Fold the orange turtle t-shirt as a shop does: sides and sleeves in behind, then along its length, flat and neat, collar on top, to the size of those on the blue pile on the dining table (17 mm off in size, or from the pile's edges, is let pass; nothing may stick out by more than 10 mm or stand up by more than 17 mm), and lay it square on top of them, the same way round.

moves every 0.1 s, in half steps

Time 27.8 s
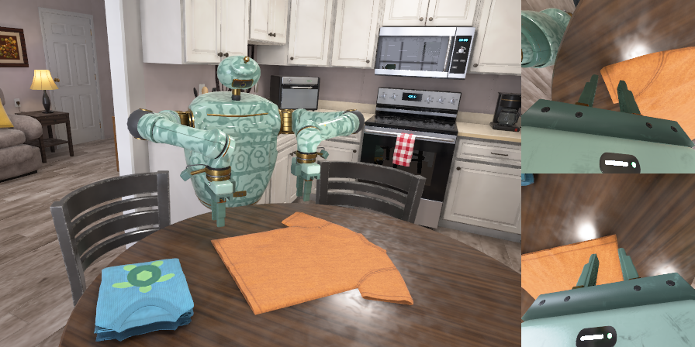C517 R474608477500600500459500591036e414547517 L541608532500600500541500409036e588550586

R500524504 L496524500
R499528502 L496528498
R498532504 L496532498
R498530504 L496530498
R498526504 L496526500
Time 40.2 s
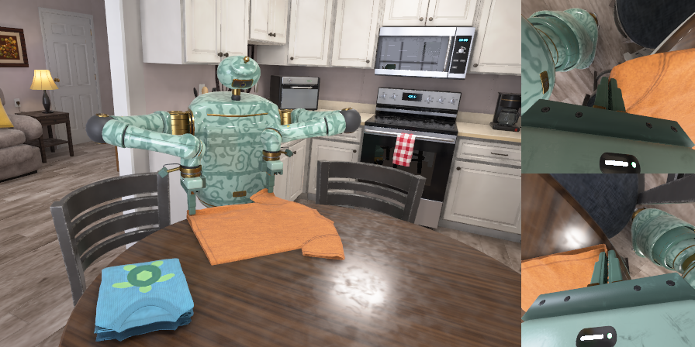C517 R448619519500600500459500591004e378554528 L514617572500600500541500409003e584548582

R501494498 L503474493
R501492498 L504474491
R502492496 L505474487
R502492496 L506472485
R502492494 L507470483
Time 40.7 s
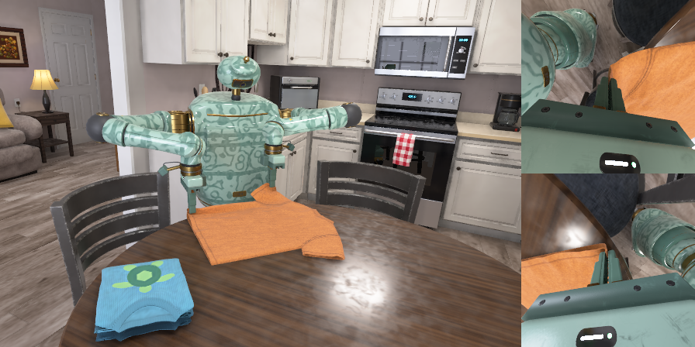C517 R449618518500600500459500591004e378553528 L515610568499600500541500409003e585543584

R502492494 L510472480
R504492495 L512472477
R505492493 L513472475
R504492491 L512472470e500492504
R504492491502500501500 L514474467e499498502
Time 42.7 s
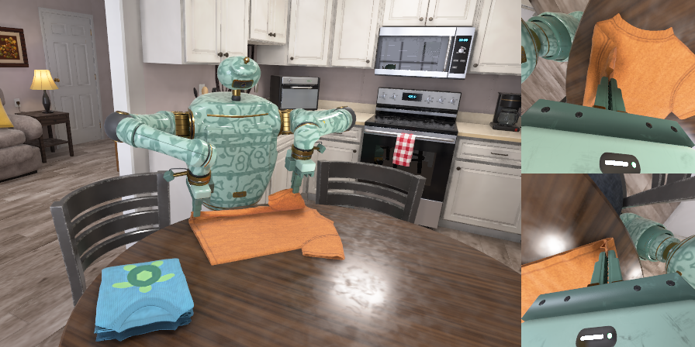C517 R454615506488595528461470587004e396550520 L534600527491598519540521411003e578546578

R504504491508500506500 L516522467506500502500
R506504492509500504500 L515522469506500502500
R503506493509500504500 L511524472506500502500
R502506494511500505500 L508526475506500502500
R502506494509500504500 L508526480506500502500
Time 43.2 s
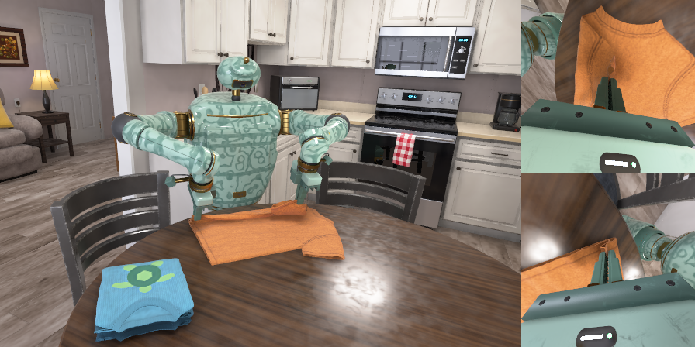C517 R455616503484592536462460584004e402550518 L537607519489596524540527412003e572552573

R504506495508500506500 L509526482506500502500
R502506496507500505500 L506526485506500502500
R502504496507500503500 L505524487504498502500
R501504498507500503500 L505524489504500502500
R501504498507500503500 L504522491504500502500
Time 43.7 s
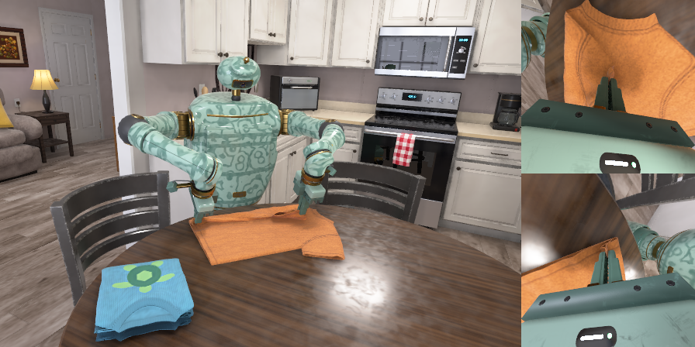C517 R456618502481588542464453581004e407551517 L539614515487595529539532414003e567557569

R501504498507500503500 L502522494504500502500
R500504500506500502500 L502520496504500502500
L501512498
R499500502502500501500
hold
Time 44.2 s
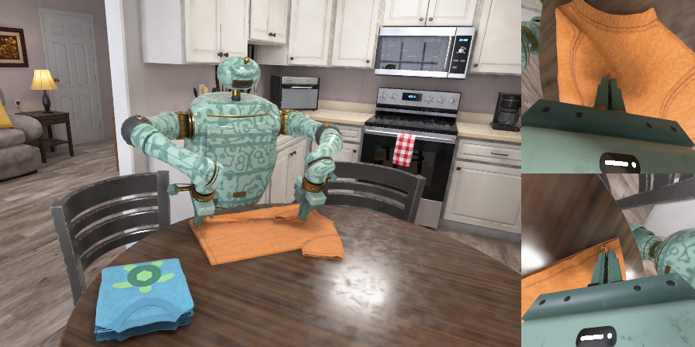C517 R456619502479587546464450579004e410552516 L539617514486594531539534414003e563560568

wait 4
L499496502
hold
hold
hold
R500500500 L501502503
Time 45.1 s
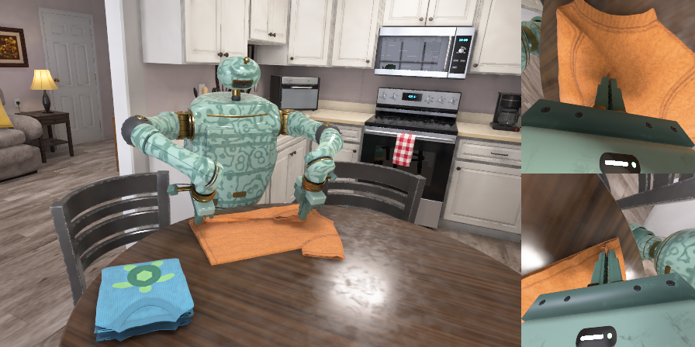C517 R456619502479587546464450579004e410552516 L539617514486594531539534414003e564560568

L498504506
L497506507
L497506507
R500500500 L497506507
L497504507
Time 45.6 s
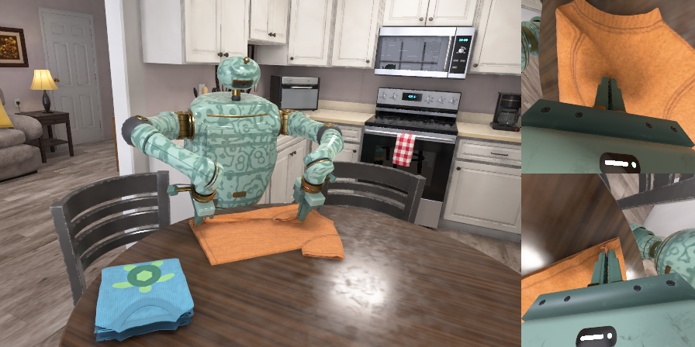C517 R456619502480587546464450579004e410552516 L539618516486594531539534414003e565561568

hold
hold
hold
R499498502500500500510 L499500502500500500511
hold
hold
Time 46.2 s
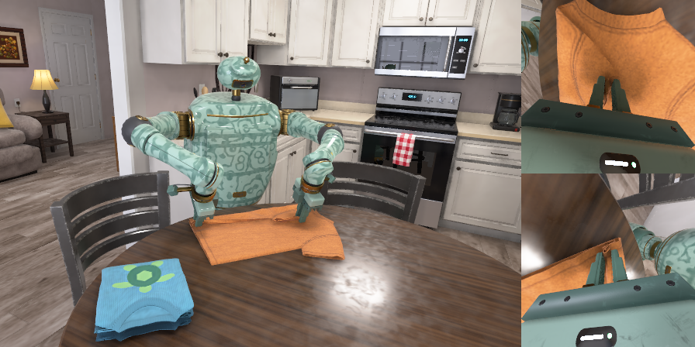C517 R456619502479587546464450579014e410552516 L538619516486594531539534414014e566561569

L500498500
hold
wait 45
R500500500500500500512 L499498502500500500512
hold
hold
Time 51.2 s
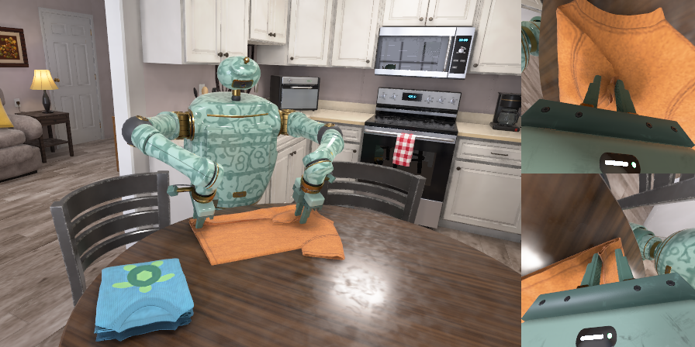C517 R456619502479587546464450579026e410552516 L538619516486594531539534414026e566561569

hold
R503494497 L502496496
R507488488 L505490489
R511482479498500499500 L507484483
R511476474496500498500 L508480482
R511472472493500497500 L509476484498500499500e484500496
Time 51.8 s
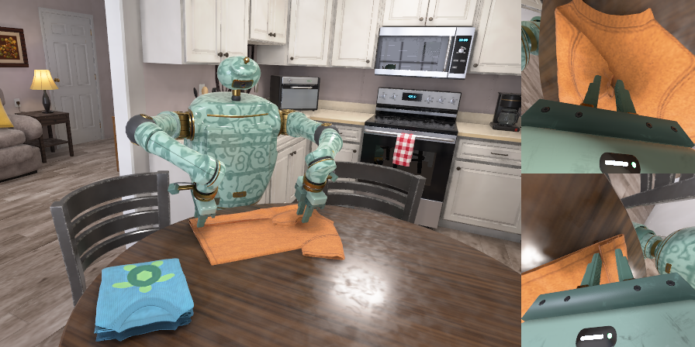C517 R458616498480587545464451579026e414550516 L540616513486594531539534414026e562560567

R512472470487500495500 L511472489493500497500
R512472470483500493500 L514472493489500495500
R511470472482500492500 L513470495487500495500
R508472475482500492500 L510472496487500495500
R507476479483500493500 L509472495487500495500
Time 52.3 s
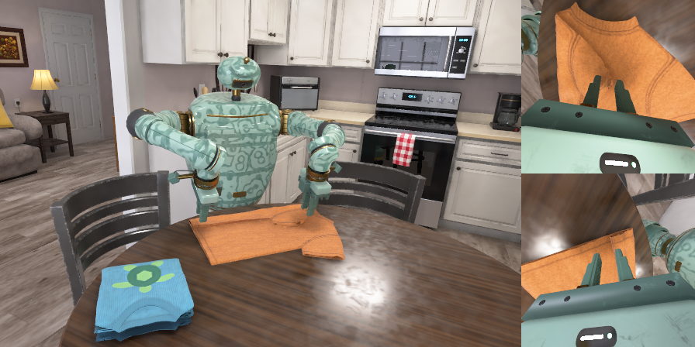C517 R461609490485593532462464585026e414546517 L543609511489597522540525412026e566557569

R504478484485500494500 L506476496490500494500
R503480488488500493500 L503480499491500496500
R500486494492500494500 L503484499494500498500
hold
hold
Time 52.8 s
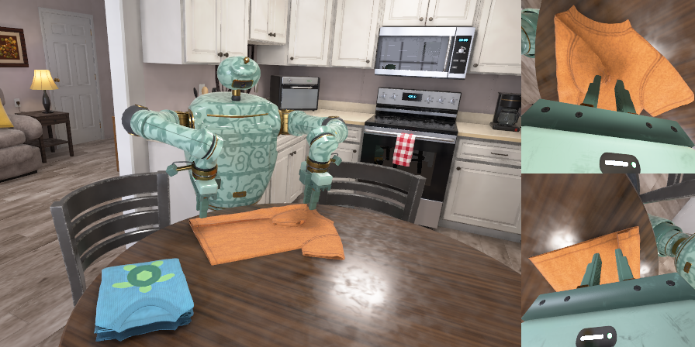C517 R461605487490597524460474588026e410544518 L544604510493598516541517410026e568554570

hold
hold
R501498503
R503498503 L501498507 B501500498
R507498505500498500500 L506500511498498499500 B502500496
R512500507500496500500 L508500516498496499500 B504501493
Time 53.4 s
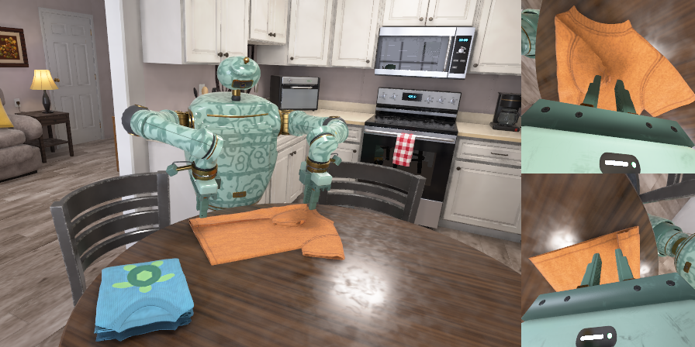C517 R461605487490597524461474588026e410544517 L544604510493598516540517410026e570554570

R517500511500496500500 L513498522500494500500 B506501490
R520500514500494500500 L516498530502494501500 B508501486
R522498515500494500500 L519498533500494500500 B509501484
R525498518500494500500 L520498538500494500500 B510501482
R529498521500492500500 L523498542500492500500 B511501480
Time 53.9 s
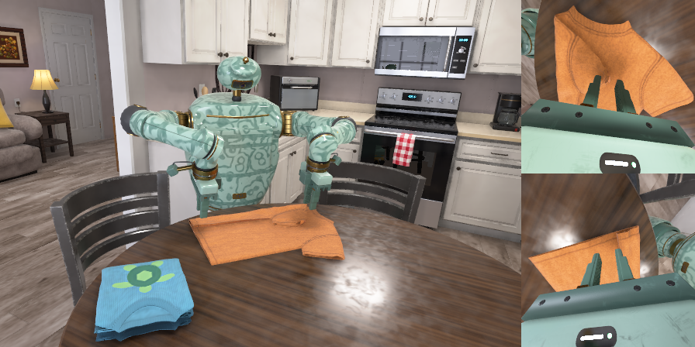C517 R462605487489597524460474588026e410544516 L544605510493599515541517410026e578553568

R531500521500490500500 L524498547502490501500 B512501479
R533500521500490500500 L524498548502490501500 B513502477
R535500523500490500500 L526500550500492500500 B513502477
R534500525500492500500 L528500552500492500500 B513502476
R535498524500492500500 L527498551502490501500 B513501477
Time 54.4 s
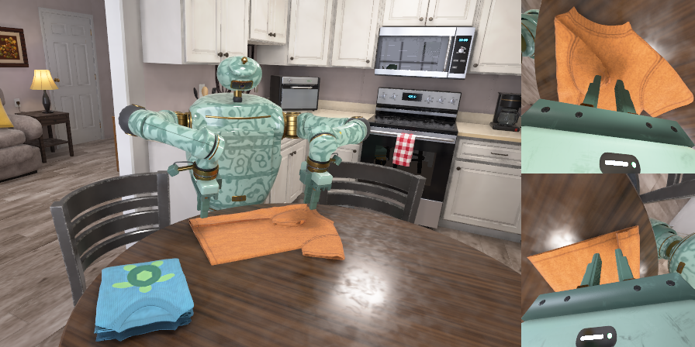C517 R462605488489597524460474588026e409543515 L544605511493599515541516410026e589552562

R533498523500490500500 L525498548502490501500 B513501477
R532500522500490500500 L524498547500492500500 B513501478
R528500521500492500500 L523498544500492500500 B512501479
R527498520500494500500 L521498539502492500500 B511501481
R523498517500494500500 L518500534502494500500 B509501484
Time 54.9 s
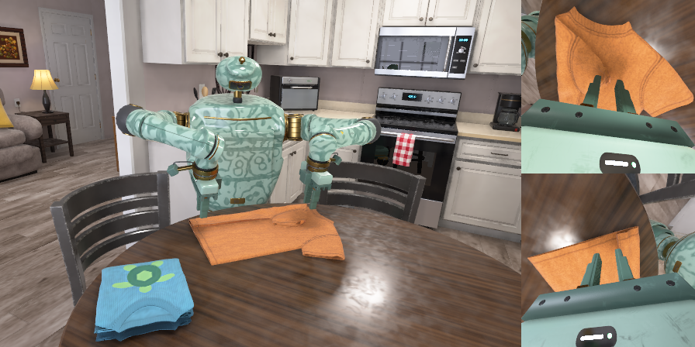C517 R461605487489597523460474588026e408543513 L544605511492599515541517410026e595552557

R520500514500494500500 L515498531500496500500 B508501486
R516500513 L512498526500496500500 B506501489
R513498510500498498500 L509498518 B505501491
R507498507500498498500 L506500511502498498500 B503501495
R502498502500498500500
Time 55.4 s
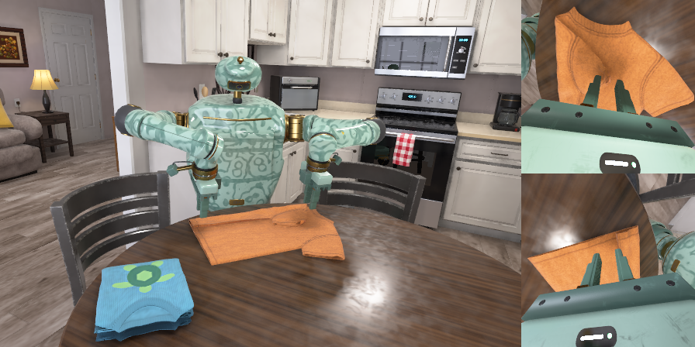C517 R461605487490597524461474588026e407543513 L544605510493599516541517410026e598551554

L499498504500500500500
R500498502
hold
L500500500
hold
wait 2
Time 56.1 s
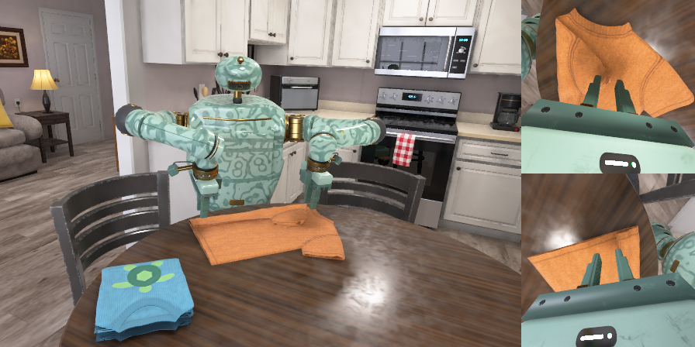C517 R462605487489597524460474588026e407543513 L544605511493599516541517410026e598551554

E506502
E521506
E534509
E534508
hold
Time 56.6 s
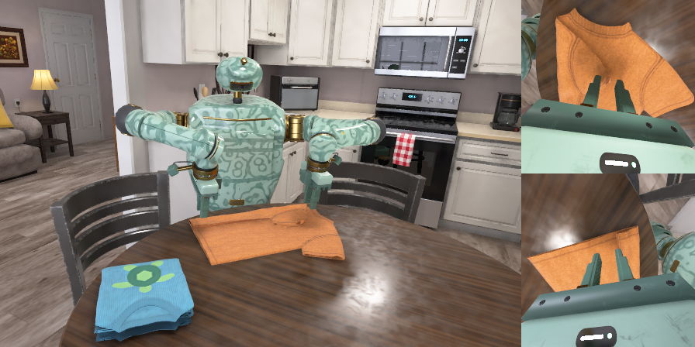C517 R462605487489597524460474588026e407543513 L544605511493599516541517410026e598551554

hold
hold
hold
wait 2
R500498500 L501498498
R505500491496500499500 L504500487498500499500
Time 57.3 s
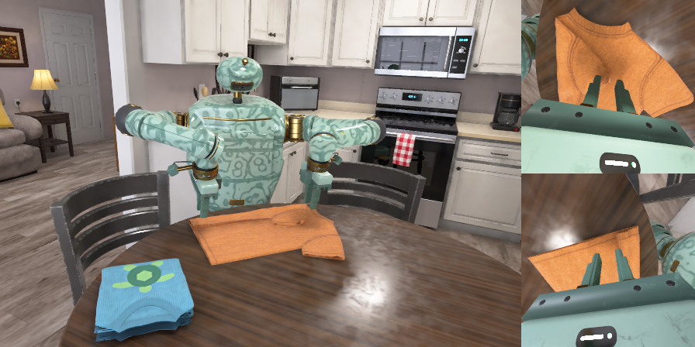C517 R462605487489597523460474588026e407543512 L544604510493599516541517410026e598551554

R510500480493500496503 L508500473496500499500
R513502470491500495500 L514500460495500496500
R514502467489500495500 L515500454493500496503
R517502463487500494500 L517502449491500495500
R518502459485500494500 L518502445490500497500
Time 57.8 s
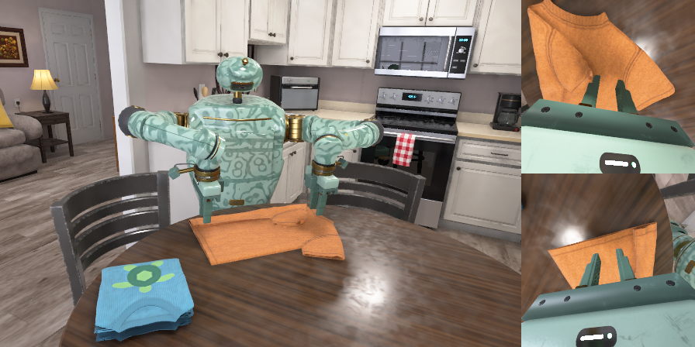C517 R465605479493599514459484590029e410544512 L548605499496599510541511410029e595552550

R519504456483500493500 L520502439490502497500
R520508454484500491503 L520504437489502495500
R520508454484502491500 L520504437489500495500
R519508456485502494500 L520506437489500495504
R520512458489500495500 L520508437490500497500
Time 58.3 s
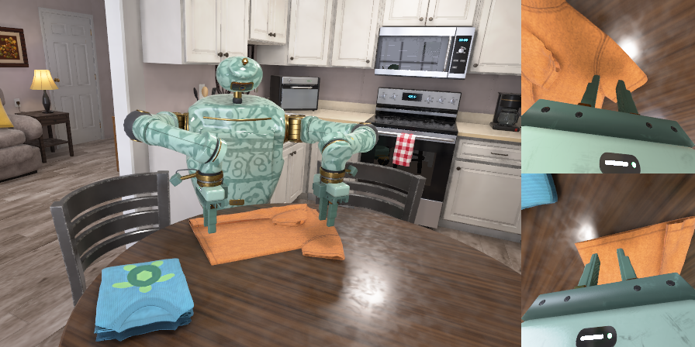C517 R470608466500600501460499591032e414547511 L553606482499600502540502409033e590555545

R517516461 L519510441494500498504
R515518463 L518518445496500499500
R514522467500500500503 L514522450
R513524470 L513528456
R512522474 L512528460
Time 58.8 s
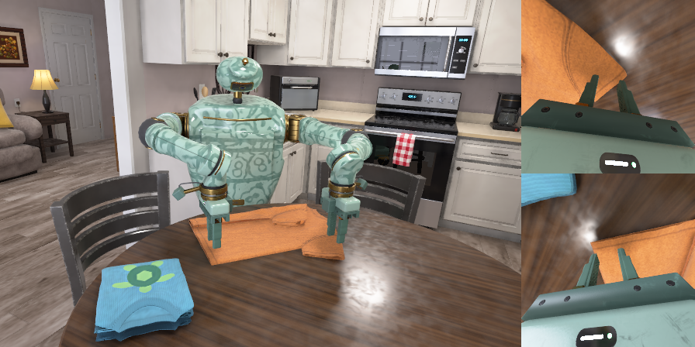C517 R474613458500600501459500591035e425552510 L557611470500600501540501409034e581559538

R509520477 L509526467
R507516481 L510520474
R505508491 L504512485
hold
R500498500
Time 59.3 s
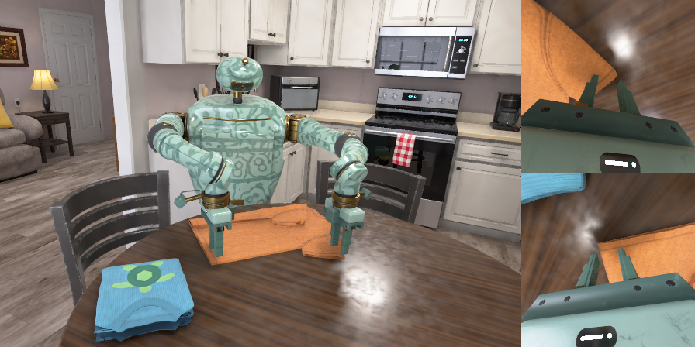C517 R476616454500600501459500591035e431555510 L559616464500600500540500409034e575562535

hold
hold
R499504502 L501504502
R498508501 L503508503
R498512501 L504512501
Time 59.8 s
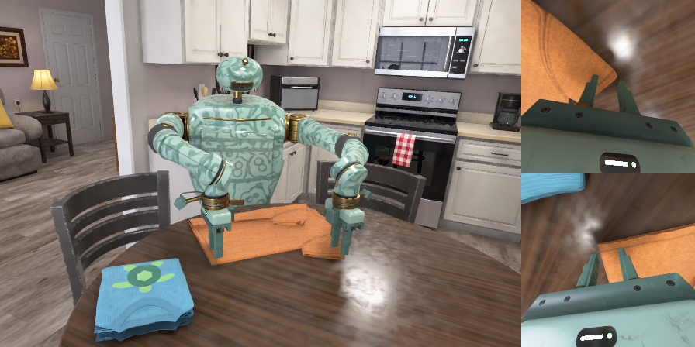C517 R475618454500600500459500591035e431556510 L560617464500600500541500409034e575563535

R498514499 L504514501
R500516500 L503516503
R500516500 L503514503
R500512500 L503512503
R498510499 L502510501
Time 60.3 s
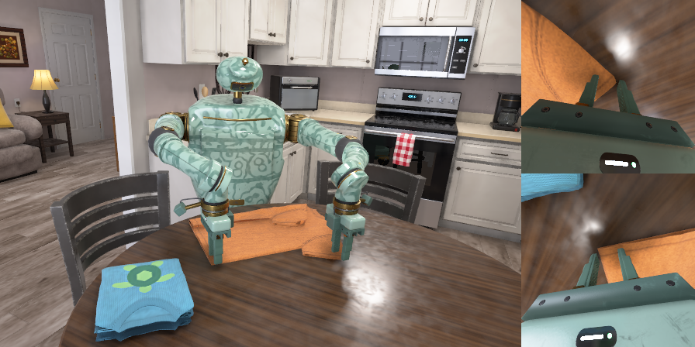C517 R475622454500600500459500591035e431558510 L561621464500600500541500409034e576565535

hold
R499502502 L499500502
hold
hold
R499500502 L500502500
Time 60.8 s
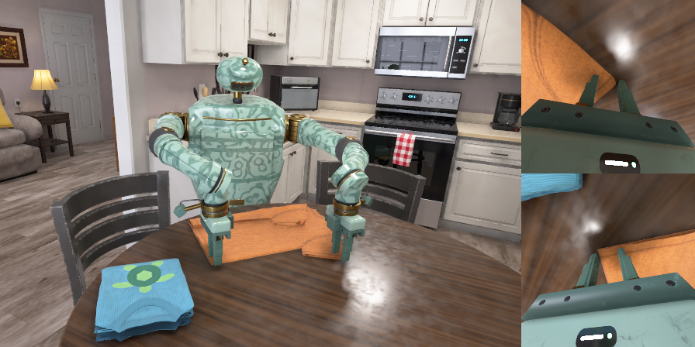C517 R475622454500600500459500591035e431559510 L561621464500600500541500409034e576565535

R500502500 L500504500
R500502500
hold
R499500502
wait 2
R500502500 L499502502
R500504500 L499504502
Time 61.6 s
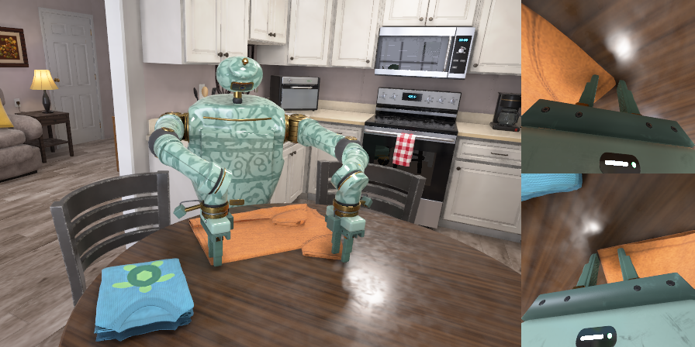C517 R475623454500600500459500591035e432559510 L561622464500600500541500409034e576566535

hold
L500504500
hold
hold
R500502500500500500495 L500504500500500500496
hold
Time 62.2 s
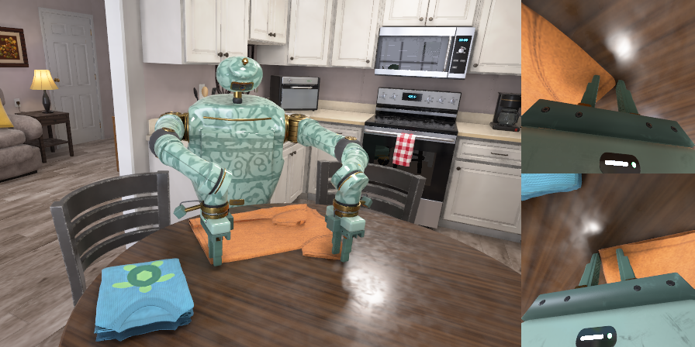C517 R475623454500600501459500591030e432559510 L561622464500600500541500409031e575566535

L500504500500500500497
hold
R500502500498500499495 L500504500500500500497
hold
hold
